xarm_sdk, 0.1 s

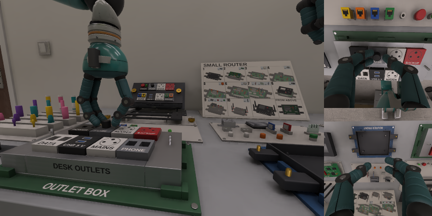R 414 -231 216, 0 0 -100, 0 100 0, 30, tips 0 -24 146, 12 23 147, -12 23 147. L 446 156 66, 0 4 -100, -8 -100 -4, 19, tips 0 19 146, 12 -17 146, -12 -18 146. Base. Camera 184 10 133, 98 11 -16, 11 -99 0
right.set_servo_cartesian([413.8, -230.8, 215.7, 179.9, 0.0, 179.9])
right.set_gripper_position(205)
right.move_thumb(0.0, -24.1, 145.6)
right.move_index(11.5, 23.5, 146.7)
right.move_middle(-11.5, 23.5, 146.7)
left.set_servo_cartesian([446.2, 156.1, 66.2, -177.8, 0.3, -4.5])
left.set_gripper_position(131)
left.move_thumb(0.0, 18.8, 145.5)
left.move_index(11.5, -17.3, 146.1)
left.move_middle(-11.5, -18.0, 146.2)
base.move(0.0, 0.0, 0.0)

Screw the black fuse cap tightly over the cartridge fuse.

right.set_servo_cartesian([413.9, -230.7, 215.8, 179.9, 0.0, 179.9])
right.set_gripper_position(207)
right.move_thumb(0.0, -24.3, 145.6)
right.move_index(11.5, 23.0, 147.0)
right.move_middle(-11.5, 23.0, 147.0)
left.set_servo_cartesian([448.0, 156.2, 66.2, -177.8, 0.3, 25.0])
left.set_gripper_position(133)
left.move_thumb(0.0, 18.9, 145.5)
left.move_index(11.5, -17.5, 146.0)
left.move_middle(-11.5, -18.3, 146.1)
base.move(-0.1, 0.1, 0.0)
